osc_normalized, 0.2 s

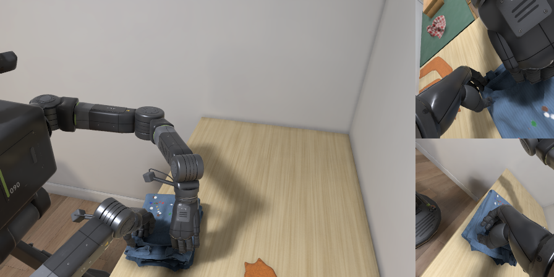R 400 -20 75, 0 0 -100, -6 100 0, 20, tips 15 30 125, 21 65 125, 4 64 126, -12 65 122, -28 67 109. L 534 2 79, -2 28 -96, -7 96 28, 23, tips 15 -27 124, 21 -66 125, 4 -65 125, -13 -65 122, -28 -67 109. Base. Camera 723 -569 791, -16 83 -54, 98 19 -1

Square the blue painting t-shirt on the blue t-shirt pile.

[0.001, -0.008, 0.000, 0.000, 0.000, 0.000, 0.78, 0.001, 0.019, 0.000, 0.000, -0.022, 0.000, 0.000, -0.027, 0.000, 0.000, -0.021, 0.000, 0.000, -0.021, 0.000, -0.001, 0.010, -0.001, 0.000, 0.000, 0.000, 0.65, 0.001, -0.009, 0.000, 0.000, 0.023, 0.000, 0.000, 0.021, 0.000, 0.000, 0.026, 0.000, -0.001, 0.021, 0.000, 0.000, 0.000, 0.000]
